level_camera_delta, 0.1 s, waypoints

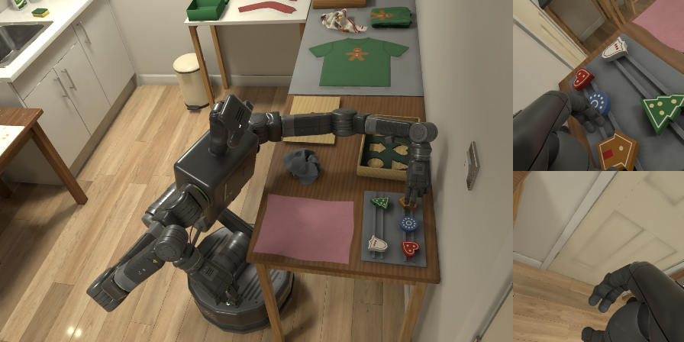R -230 1042 558, 0 100 0, 87 0 -49, 25, tips 15 26 125, 24 67 126, 6 67 125, -10 40 66, -21 39 59. L 373 1168 944, 0 100 0, 27 0 96, 51, tips 15 -14 124, 24 -80 125, 6 -80 125, -10 -40 66, -21 -39 60. Base. Camera 1232, -10 72 69, 99 14 0

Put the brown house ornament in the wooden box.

R500500501500500500501t500501499i500500499m500500501r500500500l500500501 L502500502500500500501t500501500i500501500m500500500r500500500l500500500 B500500500
